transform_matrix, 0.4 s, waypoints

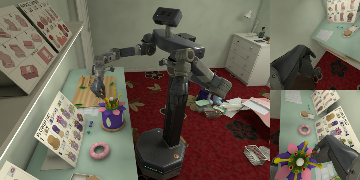R 565 119 1076, -27 0 -96, 78 59 -22, 0, tips 15 36 125, 16 53 126, 6 44 64, -10 42 57, -22 41 52. L 302 520 1219, 0 0 -100, -64 -77 0, 26, tips 15 -18 125, 15 -75 126, 6 -44 74, -10 -40 66, -22 -39 60. Base. Camera 736 1095 1730, -32 -79 -53, -93 38 0
right matrix: -0.566 0.778 -0.272 0.565 0.809 0.588 -0.002 0.119 0.159 -0.221 -0.962 1.076; gripper: 0.000; thumb: 0.015 0.036 0.125; index: 0.016 0.053 0.126; middle: 0.006 0.044 0.064; ring: -0.010 0.042 0.057; little: -0.022 0.041 0.052
left matrix: 0.767 -0.642 0.004 0.302 -0.642 -0.767 -0.003 0.520 0.005 0.000 -1.000 1.219; gripper: 0.026; thumb: 0.015 -0.018 0.125; index: 0.015 -0.075 0.126; middle: 0.006 -0.044 0.074; ring: -0.010 -0.040 0.066; little: -0.022 -0.039 0.060
base: 0.000 0.000 0.000

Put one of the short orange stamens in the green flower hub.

right matrix: -0.566 0.778 -0.272 0.559 0.809 0.588 -0.002 0.118 0.159 -0.221 -0.962 1.058; thumb: 0.017 0.045 0.122; index: 0.018 0.044 0.123; ring: -0.011 0.042 0.057; little: -0.021 0.041 0.052
left index: 0.015 -0.075 0.125
